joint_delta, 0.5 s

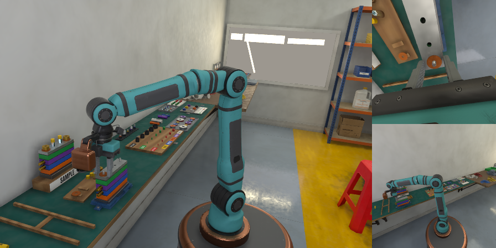R joints -27 3 100 0 77 -40, 615 280 931, 0 0 -100, -92 39 0, 40. Base. Camera 435 1218 1442, -11 -94 -32, -99 9 6

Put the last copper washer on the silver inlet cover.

R501499482500519499500 B500500500
